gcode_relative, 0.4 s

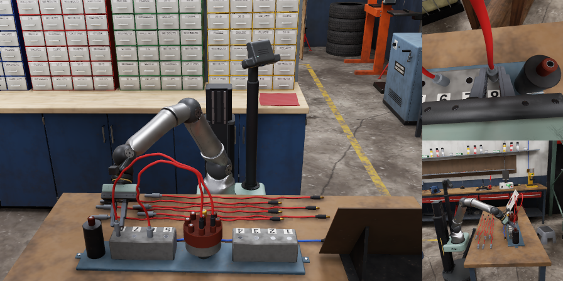R 672 -303 128, 74 -1 -68, -1 -100 0, 17. Base. Camera 1818 38 917, -91 -4 -41, -3 100 -2

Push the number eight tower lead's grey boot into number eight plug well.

G91 G1 X0.4 Y0.5 Z-12.7 A0.0 B0.0 C0.0 S0.0
